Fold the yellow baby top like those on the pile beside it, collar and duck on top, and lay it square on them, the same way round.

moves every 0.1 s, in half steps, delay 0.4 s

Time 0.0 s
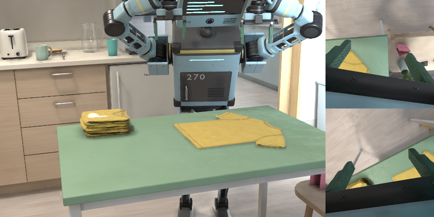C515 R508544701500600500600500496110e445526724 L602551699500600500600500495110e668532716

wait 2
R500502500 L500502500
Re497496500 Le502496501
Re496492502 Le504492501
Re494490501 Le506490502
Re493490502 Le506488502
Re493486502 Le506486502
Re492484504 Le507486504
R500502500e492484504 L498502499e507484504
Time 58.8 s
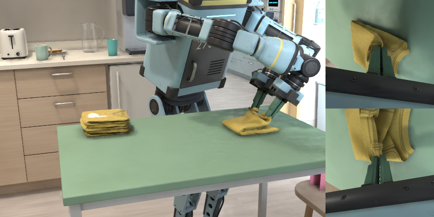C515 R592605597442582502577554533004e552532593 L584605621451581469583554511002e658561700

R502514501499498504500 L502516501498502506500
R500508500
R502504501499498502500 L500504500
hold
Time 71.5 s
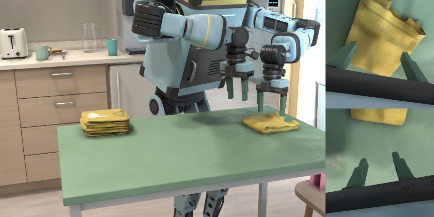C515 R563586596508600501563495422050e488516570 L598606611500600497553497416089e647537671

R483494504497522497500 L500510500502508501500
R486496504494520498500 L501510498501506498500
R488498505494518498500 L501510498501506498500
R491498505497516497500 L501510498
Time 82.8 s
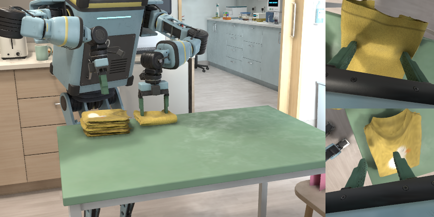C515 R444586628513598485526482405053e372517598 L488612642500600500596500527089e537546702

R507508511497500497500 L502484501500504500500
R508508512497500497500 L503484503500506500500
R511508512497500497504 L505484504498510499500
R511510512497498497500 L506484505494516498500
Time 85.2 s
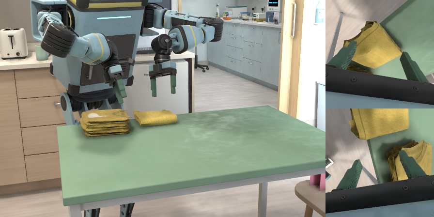C515 R459598651532585458524450417076e413534604 L498597660502591458575471440089e559536729

R515512520487500494500e563490539 L495512519481524485497
R514512517488500493500e555494537 L496512515481524485500
R511512515489498494503e545500537 L495514512481524485500
R511514512488498495500e540504533 L495514509483522483500
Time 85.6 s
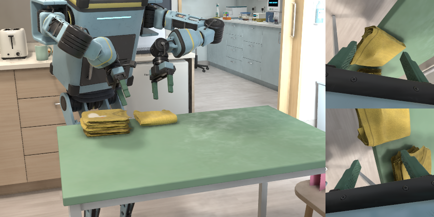C515 R462601656537579451522441422082e427534611 L497599665503583445559454434089e560539736

R511514509488498495500e536506535 L496512507484520484500
R510516510490498497500e533506532 L497514503486516489500
R509518508490500497500e530504533 L499516502488510490500
R509520508491500498500e527506533 L497520500489506491500
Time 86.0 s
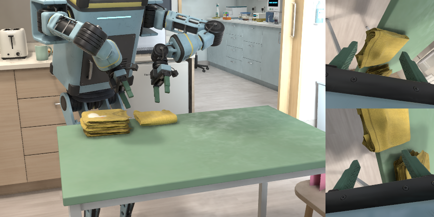C515 R465604659541572444520433428085e437534619 L496602668502574433540438432086e561542742

R509518508493500496500e526506532 L497520500491504492500
R508520506493498496500 L497524500492504494500
R507518504491498498500 L497524500492504494500
R507518504491500498500 L497524500494504492500
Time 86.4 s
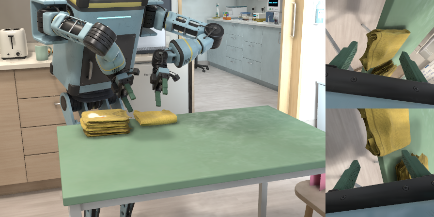C515 R467608661543567439519427434085e444535626 L495605668501567426529429436086e560546745

R506518505493500496500 L497524500494504492500
R506518505494500498500 L497522500492504494500e493516499
R506518502494500498500 L499520502494502495500
R506516499494500498500 L499520502494502495500
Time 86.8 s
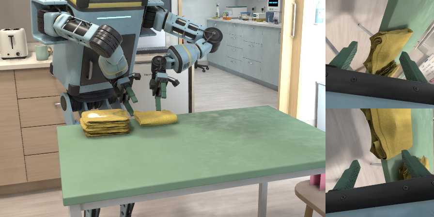C515 R468612662544562435517423439085e448538631 L495610668502563422523424439086e558551746

R504514501494498498500 L499518502494502495500
R503512503496498499500 L499516502495502496500
R503510503496500499500 L497514500497502497500
R503506500
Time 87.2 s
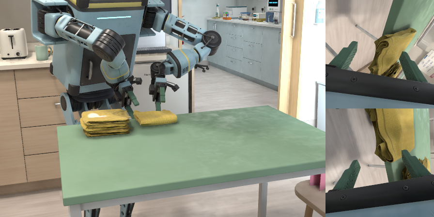C515 R470616662545558432516420442085e449542634 L494615668503559419518420443086e557555746

L500504500
L500500500
hold
hold
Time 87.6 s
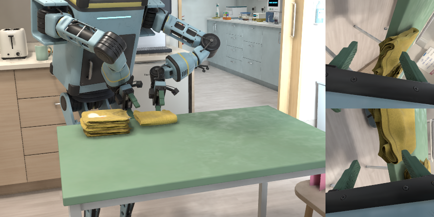C515 R470618663546555431515418445085e450544637 L494618668503556417516418445086e556557747

R501502496 L503500497
R502502491500500500504 L505502491500500500503
R502502488 L506502487
R503502487 L506502487
R504500483 L507502485
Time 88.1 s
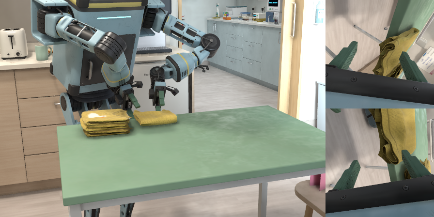C515 R471618662546555431516418445085e450544636 L494618668503556417516418445086e556557747

R505500481500500500506 L508500484500500500506
R507502479 L508500481
R506502477 L508502478e501492483
R506500474 L510502475
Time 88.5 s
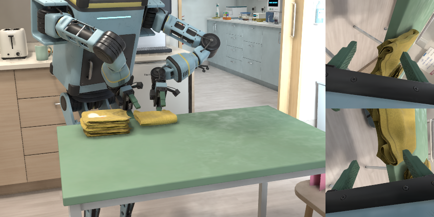C515 R471618660546555431515418445089e449543635 L495619665503556417516418445089e556556745

R506500471 L510500472
R508500468 L510498469
R510498466 L508498468
R509498471 L509500471
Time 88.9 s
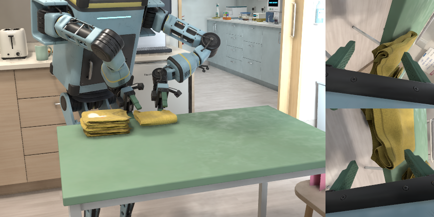C515 R472619655546555431515418445095e447540632 L497619661503556417516418445095e556555742

R506498477500500500494 L506498477500500500494
R503498487 L504496485
R501494496500500500486 L501494496500500500485
R500492503 L499492502
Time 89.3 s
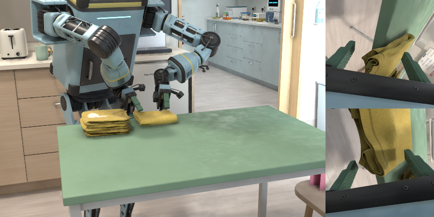C515 R474618648546555431515418445095e445537628 L499619654503556418516418445095e556554739

R500488503500500500492 L499490504500500500477
R499488504 L499488504
R499488504500500500493 L499488504500500500488e504490498
R498490506 L499490504e504490498
